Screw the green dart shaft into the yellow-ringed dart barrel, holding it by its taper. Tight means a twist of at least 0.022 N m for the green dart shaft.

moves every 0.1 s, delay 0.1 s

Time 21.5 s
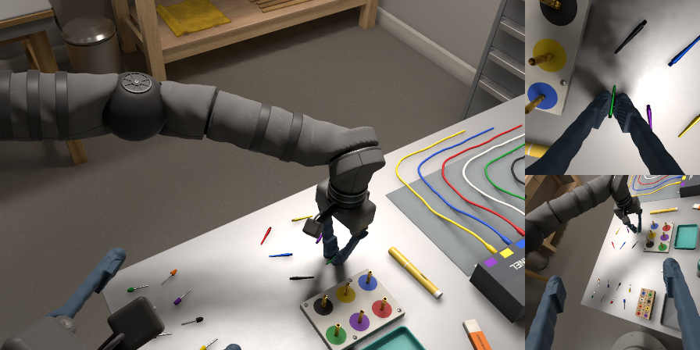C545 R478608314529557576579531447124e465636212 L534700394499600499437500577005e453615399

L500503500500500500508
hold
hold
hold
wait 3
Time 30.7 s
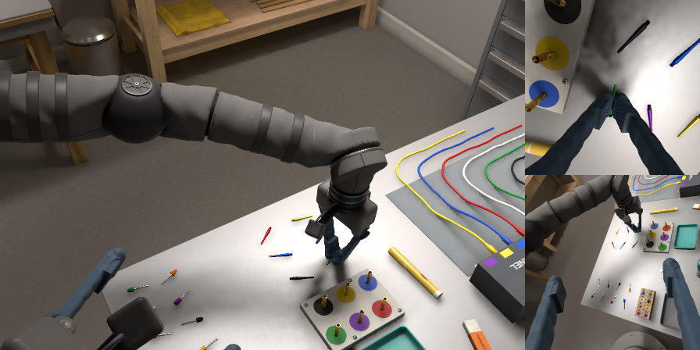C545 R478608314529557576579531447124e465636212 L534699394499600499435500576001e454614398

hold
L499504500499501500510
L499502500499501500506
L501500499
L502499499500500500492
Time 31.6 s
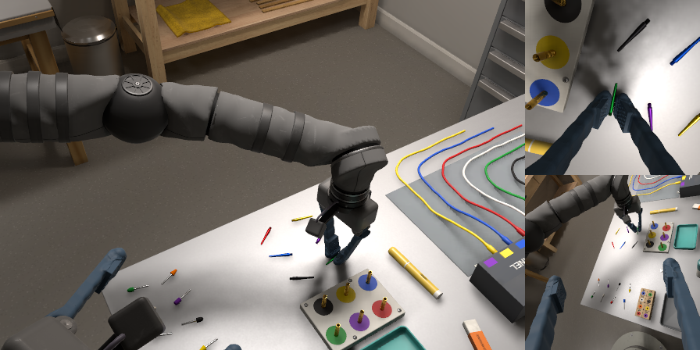C545 R478608314529557576578531447124e465636212 L535699395499600499435500576005e454614397

hold
hold
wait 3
L500501500
L500502500500501500500
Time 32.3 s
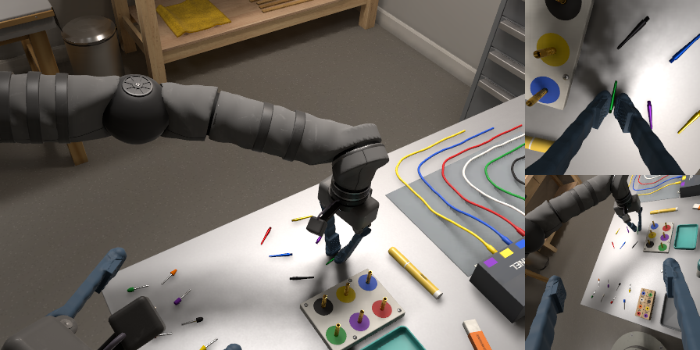C545 R478608314529557576579531447124e465636212 L535699395499600499435500576006e454614397

L500503499
L500503500
L500504500
L500504500
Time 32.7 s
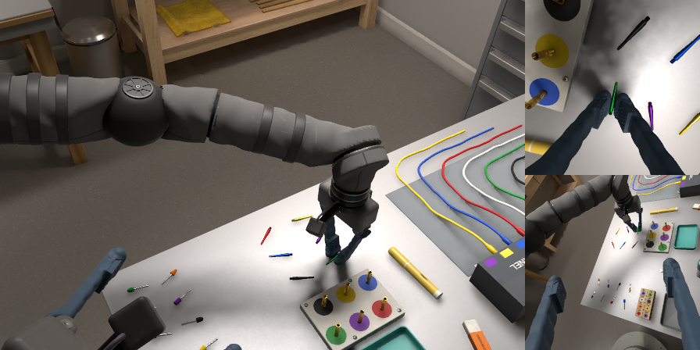C545 R478608314529557576579531447124e465636212 L535700395499600499436500577006e454615396

hold
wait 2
L500503500500500501497
hold
hold
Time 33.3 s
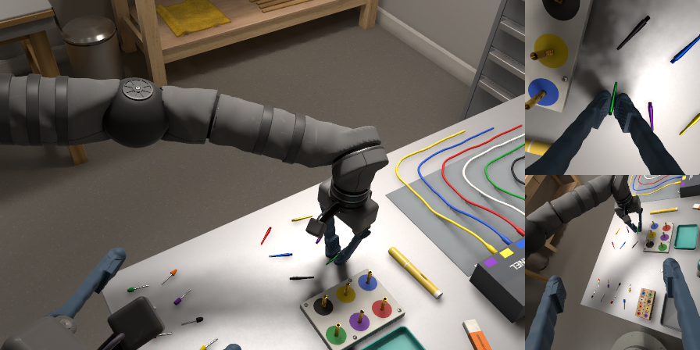C545 R478608314529557576579531447124e465636212 L535700395499600499436500577006e455615394

L500503500500500500507
hold
hold
hold
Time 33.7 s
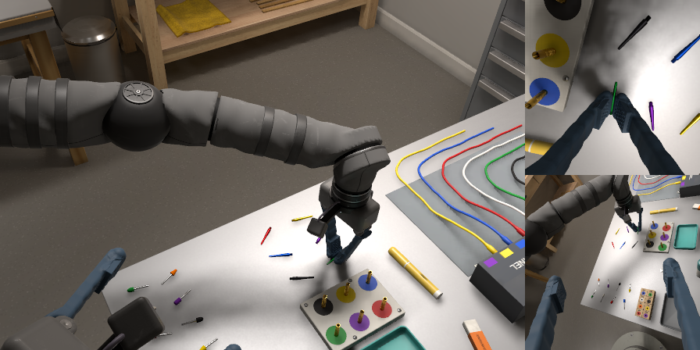C545 R478608314529557576579531447124e465636212 L535699395499600499436500577000e455615394

hold
hold
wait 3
L499503500500500500510
L499501500
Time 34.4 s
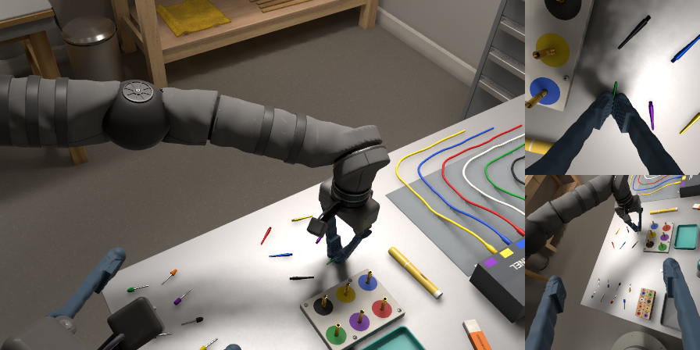C545 R478608314529557576579531447124e465636212 L535699395499600499436500577000e455615395

hold
L500501499
L500500499500501500494
L501501499
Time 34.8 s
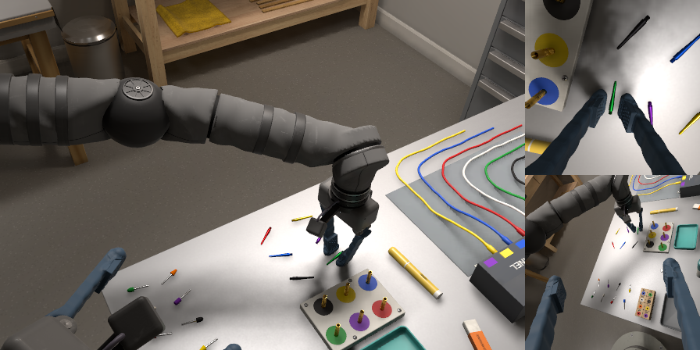C545 R478608314529557576579531447124e465636212 L535699395499600499436500577016e455615395

L500502499
L500504500
hold
hold
